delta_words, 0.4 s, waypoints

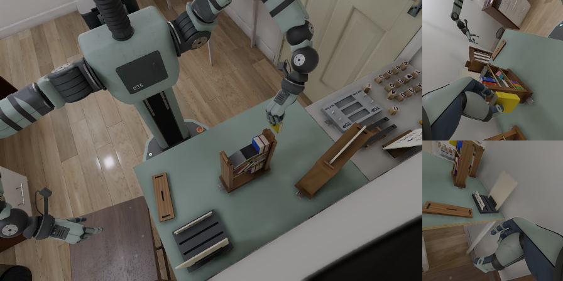R -443 750 107, 14 95 27, 90 0 -44, 38, tips 13 5 105, 13 74 105, 5 37 62, -8 34 56. L 154 669 405, 18 96 -19, 82 -4 58, 3, tips 13 -30 104, 14 -53 105, 5 -38 53, -8 -36 47. Base. Camera 891, -8 89 46, 100 9 0

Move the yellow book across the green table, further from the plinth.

R right 0t500500500i500500500m500500500r500500500 L left 17 down 121 away 54 tipnear 1 ccw 1 tipleft 1 close 3t501489496i501512496m500500501r500500500 B500500500
